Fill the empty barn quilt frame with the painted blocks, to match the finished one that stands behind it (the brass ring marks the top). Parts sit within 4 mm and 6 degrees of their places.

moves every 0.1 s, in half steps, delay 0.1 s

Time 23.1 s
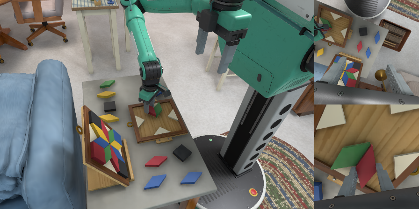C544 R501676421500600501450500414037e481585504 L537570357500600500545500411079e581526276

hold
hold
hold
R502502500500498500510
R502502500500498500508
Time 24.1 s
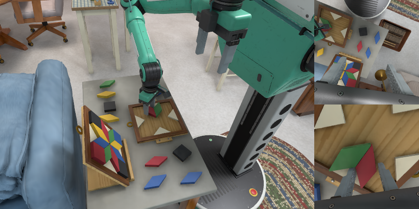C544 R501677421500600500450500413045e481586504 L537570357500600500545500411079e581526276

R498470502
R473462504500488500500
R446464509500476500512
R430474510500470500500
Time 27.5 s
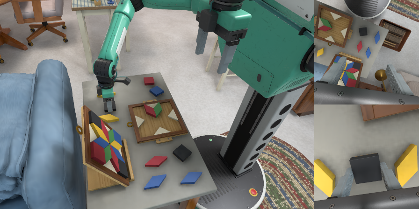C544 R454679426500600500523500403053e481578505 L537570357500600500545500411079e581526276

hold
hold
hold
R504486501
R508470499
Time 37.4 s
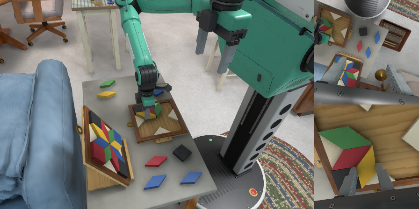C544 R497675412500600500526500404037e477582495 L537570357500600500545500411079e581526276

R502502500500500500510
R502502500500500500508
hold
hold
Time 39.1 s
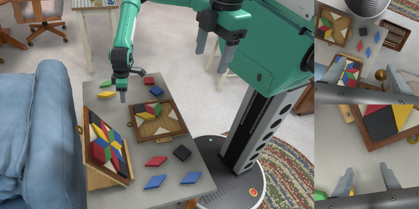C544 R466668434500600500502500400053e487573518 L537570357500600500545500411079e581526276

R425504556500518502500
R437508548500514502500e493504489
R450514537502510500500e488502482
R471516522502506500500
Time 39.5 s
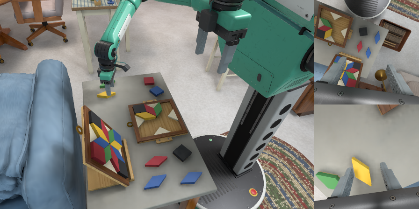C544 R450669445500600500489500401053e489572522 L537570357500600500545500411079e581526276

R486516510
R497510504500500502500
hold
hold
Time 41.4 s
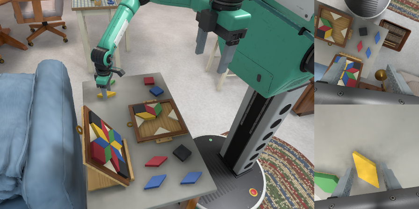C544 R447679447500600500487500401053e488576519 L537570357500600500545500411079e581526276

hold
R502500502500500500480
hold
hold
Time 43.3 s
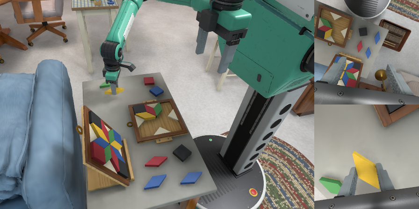C544 R464668441499600500496500400037e489572523 L537570357500600500545500411079e581526276

R605500458500484498500
R605502458500484498500
R607502457500482500500
R607502459500482500500
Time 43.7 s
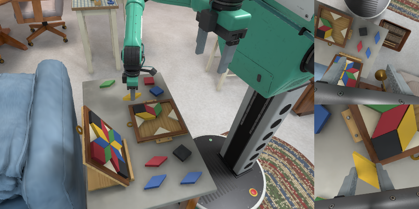C544 R487668431499600500509500400037e486575517 L537570357500600500545500411079e581526276

R607502459498482498500e469516437
R607502459500484498500
R603504458500486500500
R590508464500490500500
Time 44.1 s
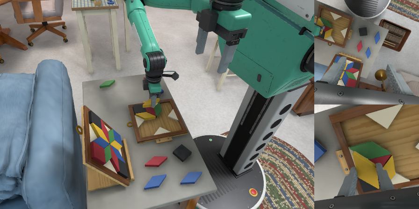C544 R510668423500600500521500402037e480579504 L537570357500600500545500411079e581526276

R575512472500492500500
R551518481500494500500
R528520490
R512512498
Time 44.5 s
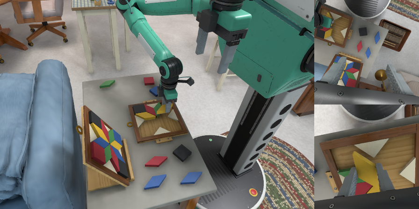C544 R521671418500600500525500403037e478586493 L537570357500600500545500411079e581526276

R504504501498498500500
hold
R502502502500500500500
hold
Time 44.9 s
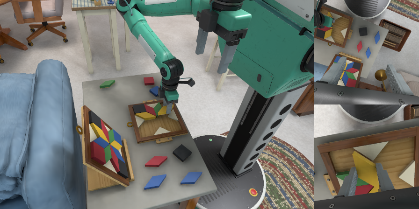C544 R521671418500600500526500403037e478586494 L537570357500600500545500411079e581526276

hold
hold
R502504502
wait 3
R502504502
R502508502
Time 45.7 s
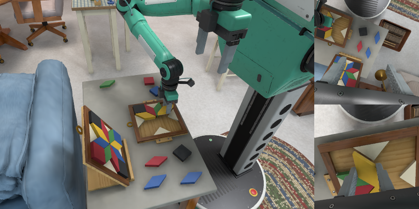C544 R521672418500600500526500403037e478586494 L537570357500600500545500411079e581526276

R502512502
R504512503
R502512502
R500512502
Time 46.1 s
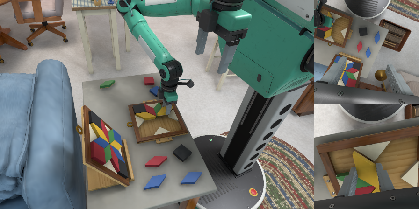C544 R521674419500600500526500403037e478587494 L537570357500600500545500411079e581526276

R502514502
R502514502
R502514502
R504512501
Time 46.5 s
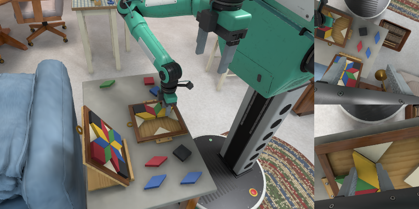C544 R520676419500600500526500403037e479589495 L537570357500600500545500411079e581526276

hold
hold
hold
R504504501500500500510
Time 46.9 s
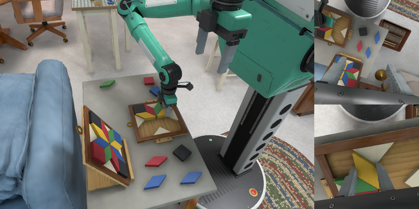C544 R520677419500600500526500403037e479589494 L537570357500600500545500411079e581526276

R504504501500500500508
hold
hold
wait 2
R502484500
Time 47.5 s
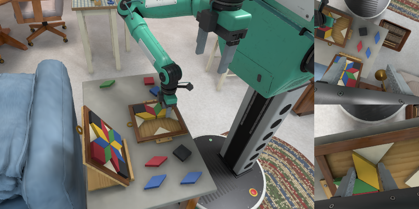C544 R521677419500600500526500403045e479589494 L537570357500600500545500411079e581526276

R505466495
R514460462500502500500e483478451
R525464427500504500504
R530478403502506500500
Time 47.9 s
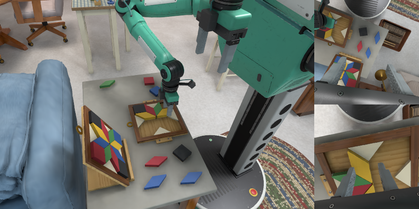C544 R523669411500600499524499403045e476586485 L537570357500600500545500411079e581526276

R533492394502508500508
R534498392500508500500
R533500394498508500500
R535502394498508502500
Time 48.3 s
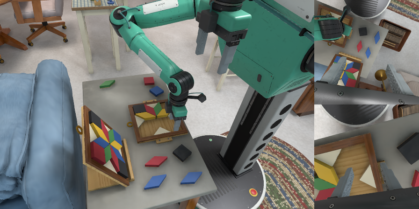C544 R529668387500600501518500402053e476591458 L537570357500600500545500411079e581526276

R535502396498508502500
R533502396500508500500
R531500395500508500500
R531502395498508500500
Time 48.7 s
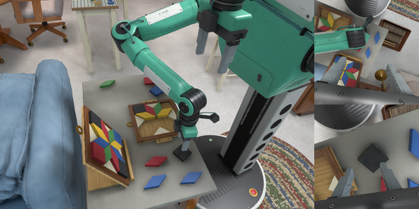C544 R536668363500600501512501401053e482595434 L537570357500600500545500411079e581526276

R531502399498506500500
R529506413498506500500
R522512428
R514518456498502502500
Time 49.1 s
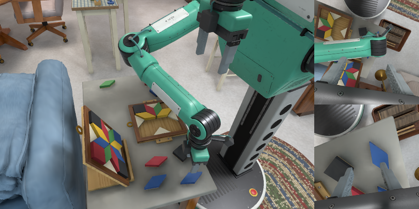C544 R542670343500600501508501400053e491597418 L537570356500600500545500411079e581526276

R507518481
R503512496
hold
R502502502
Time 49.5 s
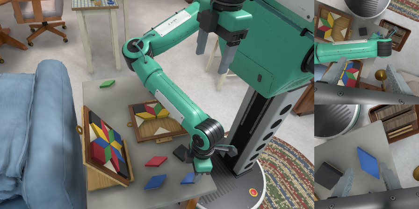C544 R543672341500600500508500400053e493599415 L537570357500600500545500411079e581526276

hold
hold
R502504500
R502510498
R503516496500498500500
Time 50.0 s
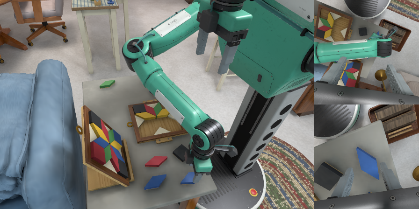C544 R543673340500600500508500400053e493599415 L537570356500600500545500411079e581526276

R503522496
R502524500
R502524502
R501520504
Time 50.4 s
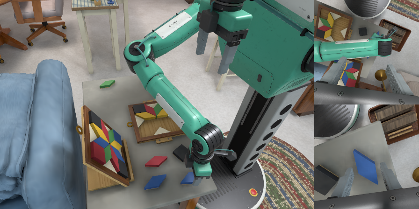C544 R543677339500600500508500400053e494602414 L537570356500600500545500411079e581526276

R502512502
hold
hold
R501500504500500500480
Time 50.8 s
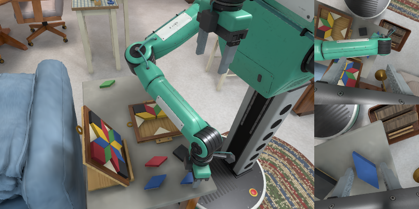C544 R543679339500600500508500400053e495602414 L537570356500600500545500411079e581526276

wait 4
R502502502500500500495
hold
hold
R502486502
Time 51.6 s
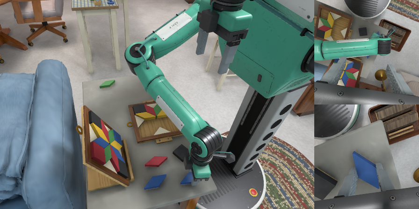C544 R543679339500600500508500400037e495602414 L537570356500600500545500411079e581526276

R501468506
R494454527500506500500
R486452555500514500500
R479464578500518500500
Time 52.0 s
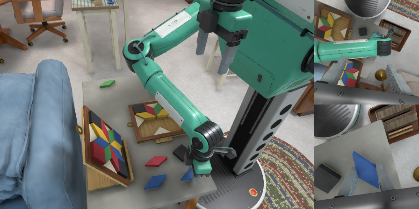C544 R542672343500600500505500400037e490598419 L537570356500600500545500411079e581526276

R475482593500522500500
R473496601500526500500
R473502601500526500500
R474502599502528500500
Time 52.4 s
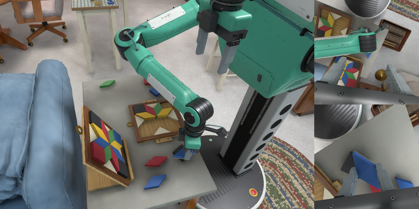C544 R536668363500600499487499401037e481597438 L537570357500600500545500411079e581526276

R474502599502528500500
R476502600500526498500
R474502599500526500500
R474504599502526500500
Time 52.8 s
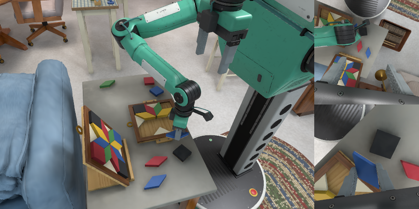C544 R530668385500600499467500406037e477597461 L537570357500600500545500411079e581526276

R477506594502522500500
R481510580500518500500
R485512564500512500500
R490516541502508500500
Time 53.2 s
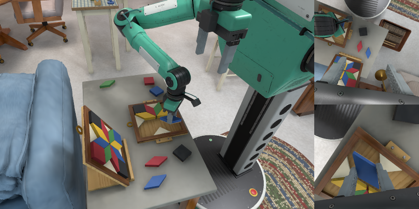C544 R525669404500600499452500412037e478596483 L537570357500600500545500411079e581526276

R495518521
R501512508e500496502
Re497492495
hold
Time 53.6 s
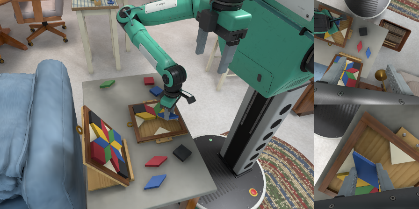C544 R523672408500600500450500413037e478596485 L537570357500600500545500411079e581526276

R502502500
hold
R502504502
R501506504
R501510504
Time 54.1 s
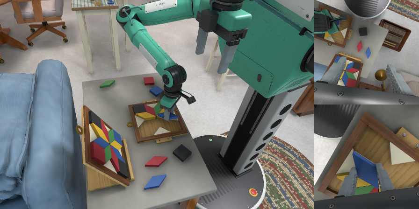C544 R523672408500600500450500413037e478596486 L537570357500600500545500411079e581526276

R502514502
R502514502
R502512502
R502512502
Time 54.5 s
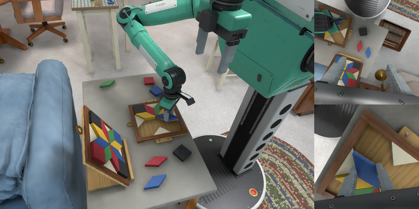C544 R523675409500600500450500413037e479597486 L537570357500600500545500411079e581526276

R504514501
R504514501
R504512503
hold
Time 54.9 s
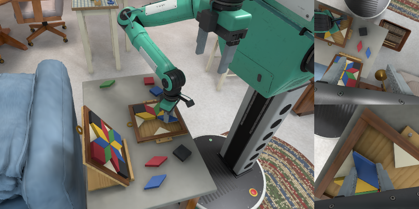C544 R523677409500600500450500413037e479598486 L537570357500600500545500411079e581526276

hold
R502502500
hold
R502500500
R502490500
R502480500
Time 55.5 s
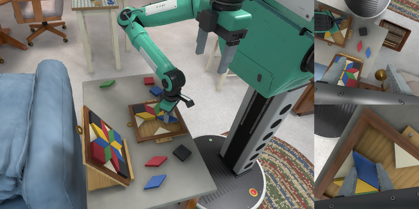C544 R523676409500600500450500413037e479598486 L537570357500600500545500411079e581526276

R504478501
R504484501
R502492500
hold
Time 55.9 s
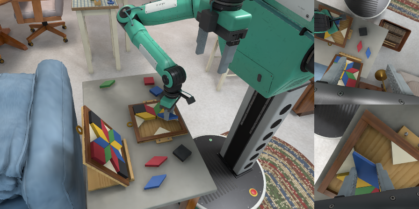C544 R523672409500600500450500413037e479596486 L537570357500600500545500411079e581526276

hold
hold
R504506501
R504512501
R502512500
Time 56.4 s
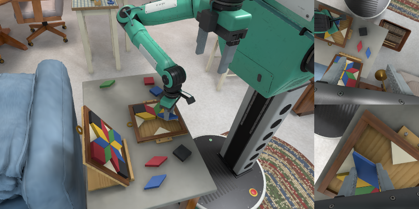C544 R523673408500600500450500413037e479597486 L537570357500600500545500411079e581526276

R502512502
R504512503
R504514501
R504514501
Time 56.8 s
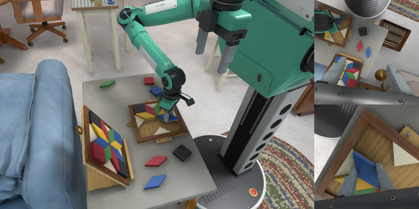C544 R523676409500600500450500413037e479598486 L537570357500600500545500411079e581526276

R504512503
R502508502
hold
R502502500
hold
